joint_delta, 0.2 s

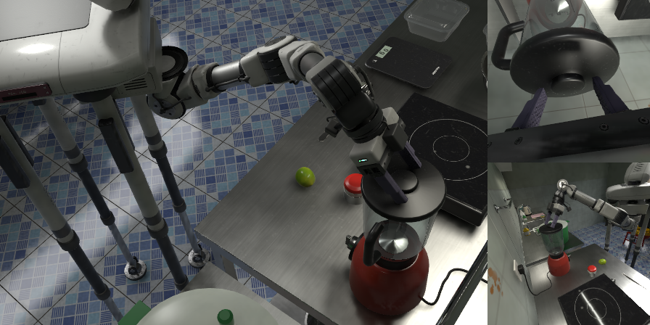R joints 20 116 70 59 104 95 135, 689 -519 384, 50 -33 -80, 55 84 0, 72. Torso joints 628. Camera 433 -1094 1167, -2 65 -76, 99 -10 -12

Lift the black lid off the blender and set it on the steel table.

R501500500499500500500460
